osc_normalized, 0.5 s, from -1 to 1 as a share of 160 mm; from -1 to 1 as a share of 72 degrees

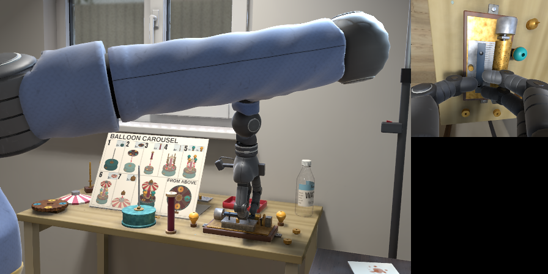R 765 -367 59, 15 2 -99, 98 10 15, 5, tips 0 -15 159, 15 13 160, -15 13 160. Camera -418 -803 446, 89 43 -14, 43 -90 2

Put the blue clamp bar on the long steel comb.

[-0.002, 0.000, -0.071, 0.001, 0.003, -0.002, 1.00, 0.000, 0.000, 0.000, 0.000, 0.000, 0.000, 0.000, 0.000, 0.000]
